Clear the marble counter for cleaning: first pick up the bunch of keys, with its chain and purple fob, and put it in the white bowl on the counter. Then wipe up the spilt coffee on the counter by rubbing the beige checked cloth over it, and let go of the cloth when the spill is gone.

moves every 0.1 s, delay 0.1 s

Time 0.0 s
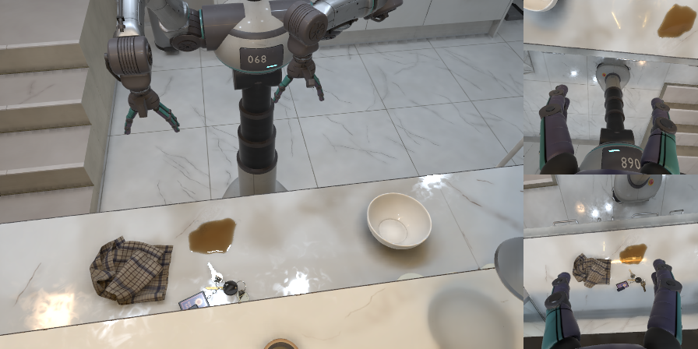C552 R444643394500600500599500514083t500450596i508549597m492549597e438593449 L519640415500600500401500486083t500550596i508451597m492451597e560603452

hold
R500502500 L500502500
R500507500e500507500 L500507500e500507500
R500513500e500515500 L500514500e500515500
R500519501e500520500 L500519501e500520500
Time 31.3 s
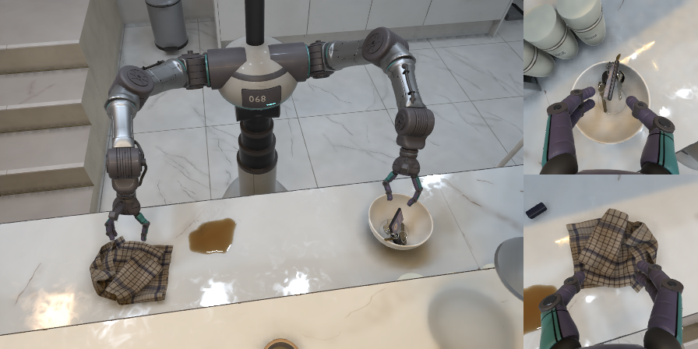C552 R427690358491588454400494506054t500467596i508532597m492532597e423650433 L577684375496582443413526542030t500521596i508479596m492479596e572640454

L500517490500499495500t500497500i500502500m500502500
L501514493t500501501m500500501
L502513495
L502512495
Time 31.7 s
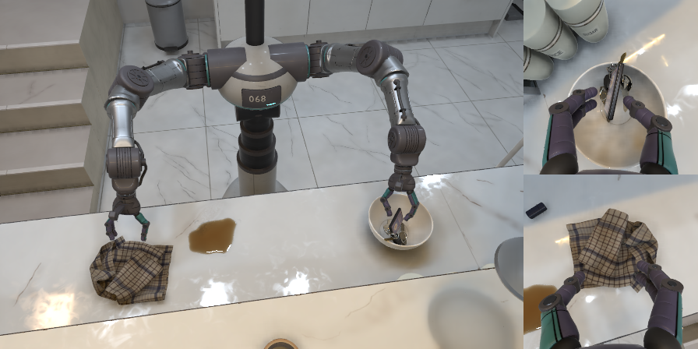C552 R427690358491588454400494506054t500467596i508532597m492532597e423650433 L577691372500582443414529542027t500519596i508481596m492480597e570644450

L502510496
L501506498
hold
hold
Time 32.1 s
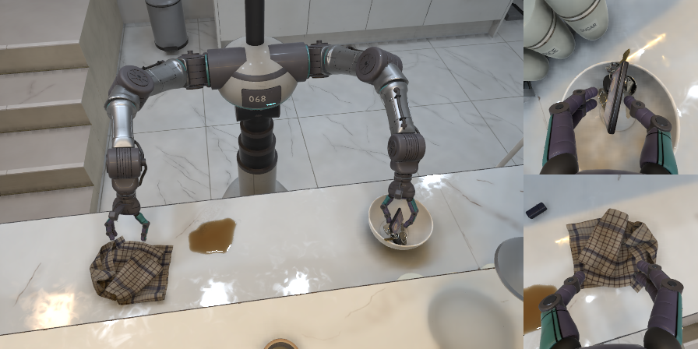C552 R427690358491588454400494506054t500467596i508532597m492532597e423650433 L578694370500582443414529542027t500520596i508481596m492481597e570646449

Lt500498500i500501501m500502500
Lt500495500i500504501m500505500
Lt500495500i500505500m500505500
Lt500494500i500506500m500505500
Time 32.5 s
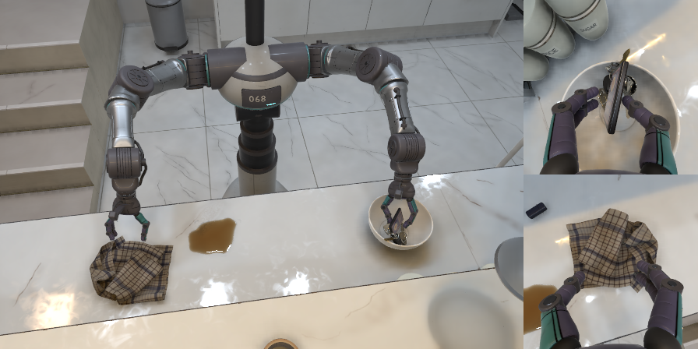C552 R427690358491588454400494506054t500467596i508532597m492532597e423650433 L578693370500582443414529542020t500516596i508484597m492484597e570646449

Lt500494500i500506500m500505500
Lt500494500i500506500m500505500
Lt500494500i500506500m500505500
Lt500494500i500506500m500505500
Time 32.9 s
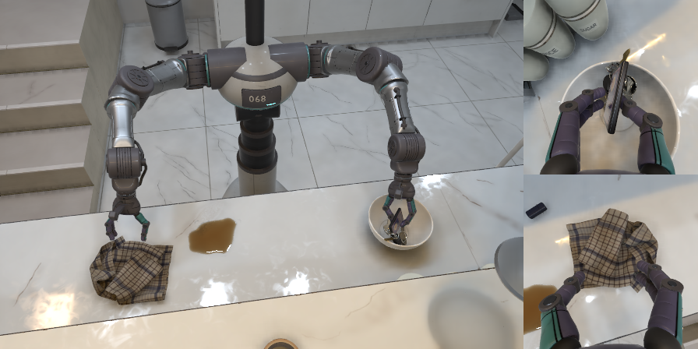C552 R427690358491588454400494506054t500467596i508532597m492532597e423650433 L578693370500582443414529542007t500509596i508491597m492490597e570646449

Lt500494500i500506500m500506500
Lt500499500i500506500m500501500
Lt500496498i500503498m500504498
Lt500491495i500506496m500507496
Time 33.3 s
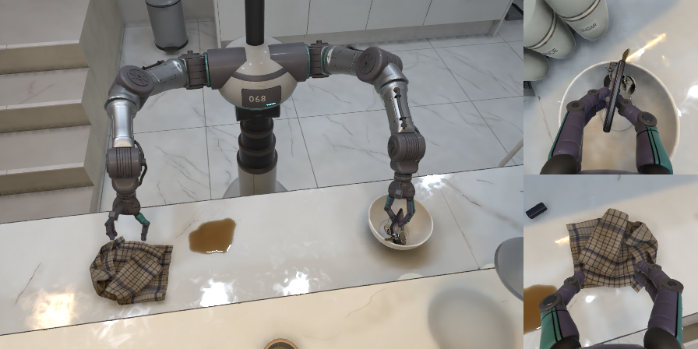C552 R427690358491588454400494506054t500467596i508532597m492532597e423650433 L578693371500582443414529542003t500507597i508494598m492491597e570646449

Lt500487492i500508495m500510495
Lt500488493m500509496
Lt500489494
Li500509496
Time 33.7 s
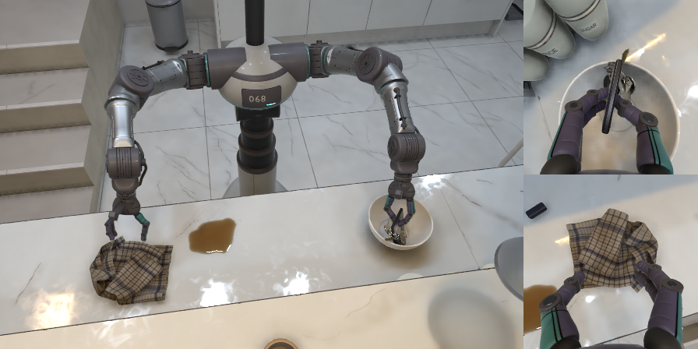C552 R427690358491588454400494506054t500467596i508532597m492532597e423650433 L578693370500582443414529542001t500506596i508494597m492492597e570646449

hold
hold
L500499501
hold
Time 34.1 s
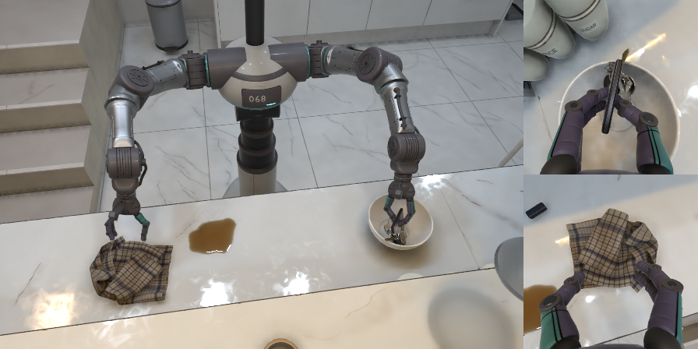C552 R427690358491588454400494506054t500467596i508532597m492532597e423650433 L578693370500582443414529542001t500506596i508494597m492492597e570646449

hold
L500499500
L501498500
L502496503496500500500
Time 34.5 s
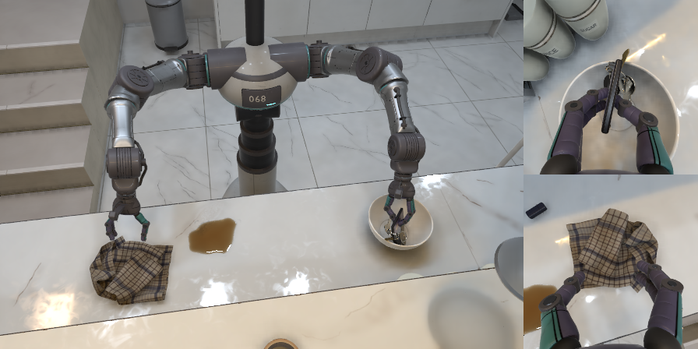C552 R427690358491588454400494506054t500467596i508532597m492532597e423650433 L578693370500582443414529542001t500506596i508494597m492492597e570646449

L503495506492500500500
L504498509489500501500
L505502510486501501500
L504505510485501501500
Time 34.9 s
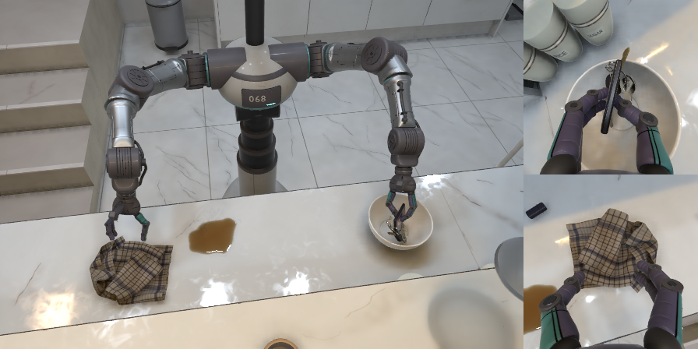C552 R427690358491588454400494506054t500467596i508532597m492532597e423650433 L579692373499571430414535537001t500506596i508494597m492492597e575642455

L504508510486500501500
L505510509488500501500
L505510508489500501500
L503506505493500501500
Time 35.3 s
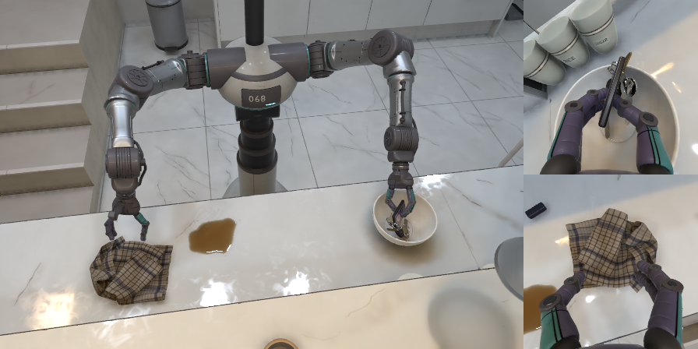C552 R427690358491588454400494506054t500467596i508532597m492532597e423650433 L581695377498556417414541529001t500505595i508494597m492491597e579642460

hold
hold
hold
L500496499505499499500t500487493i500512494m500514494
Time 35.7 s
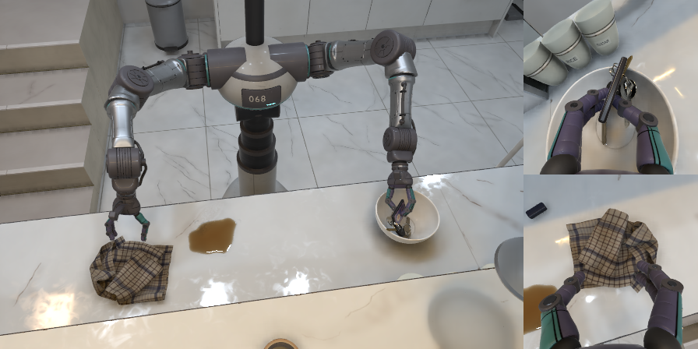C552 R427690358492588454400494506054t500467596i508532597m492532597e423650433 L581695377498554416413541529002t500505595i508494597m492491597e580642460

L500490498510499498500t500486492i500513493
L499485497513499498500
L499483497516499498500
L499481496517499498500
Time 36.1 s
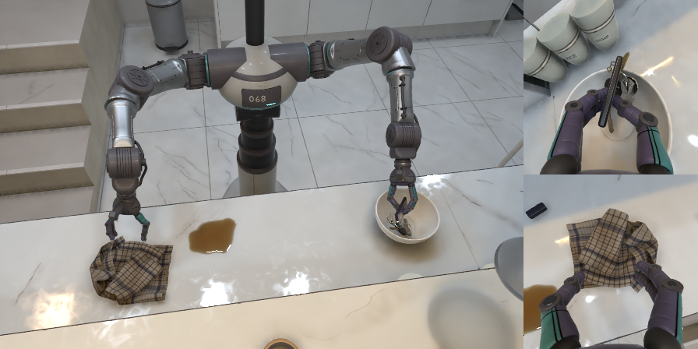C552 R427690358491588454400494506054t500467596i508532597m492532597e423650433 L581690376501569428414538535001t500505595i508494597m492492596e575639458

L499481497517499498500
L500480499516497499500
L500479501514495502500
L501479505510492506500
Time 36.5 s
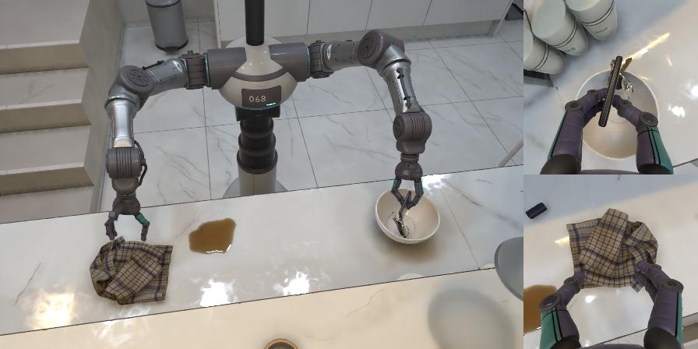C552 R427690358491588454400494506054t500467596i508532597m492532597e423650433 L581681376504585447412529539001t500505595i508494597m492492596e569639453

L503479509507490508500
L505479511504488510500
L506479512503486511500
L506480512503486510500
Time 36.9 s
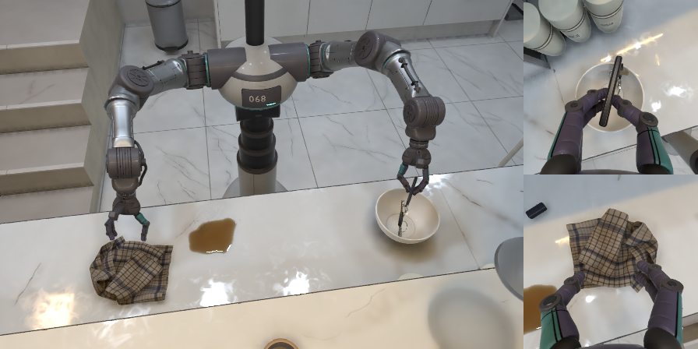C552 R427690358491588454400494506054t500467596i508532597m492532597e423650433 L583672380500589454404512524001t500505595i508494597m492492596e568638454

L505482511502487509500
L504485509501489508500
L503490507502493506500
L501495503501496503500
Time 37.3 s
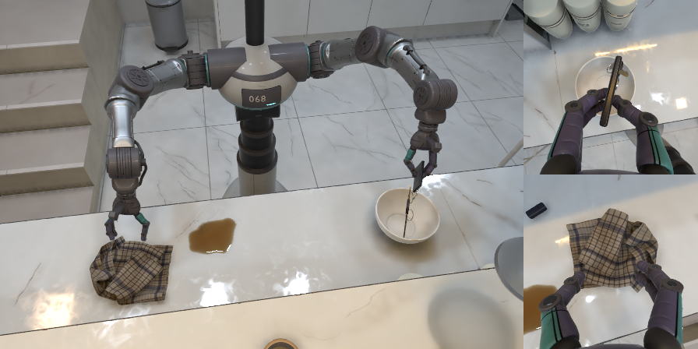C552 R427690358491588454400494506054t500467596i508532597m492532597e423650433 L584666385497590456400500508001t500505595i508494597m492492596e569637455

L500498501i500514492
hold
hold
hold
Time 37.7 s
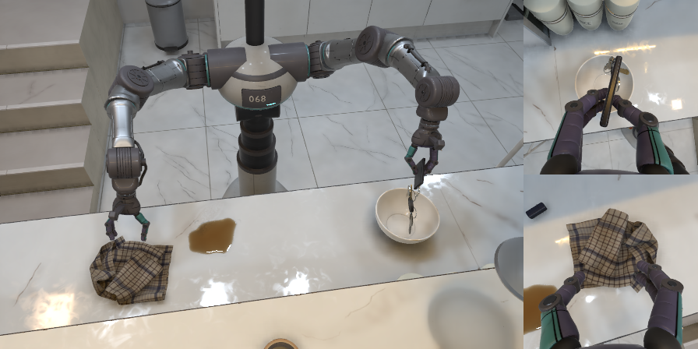C552 R427690358491588454400494506054t500467596i508532597m492532597e423650433 L584665385497590456400500507001t500505595i508494597m492492596e569636455

hold
hold
hold
hold
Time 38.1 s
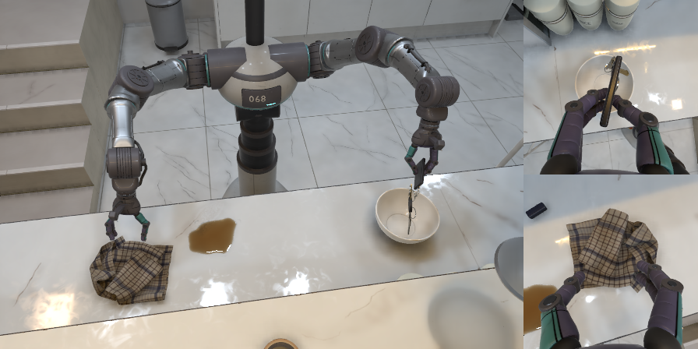C552 R427690358491588454400494506054t500467596i508532597m492532597e423650433 L584665385497590456400500507001t500505595i508494597m492492596e569636455

hold
hold
hold
hold
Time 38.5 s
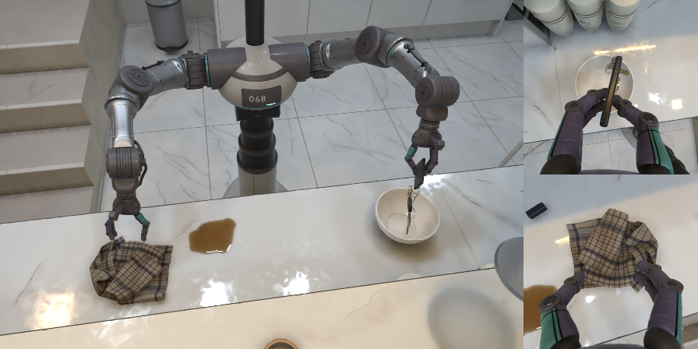C552 R427690358491588454400494506054t500467596i508532597m492532597e423650433 L584665385497590456400500507001t500505595i508494597m492492596e569636455

L502495502498496500500e503498505
L504491503496492499500
L507487505494488499500
L510485506493485499500
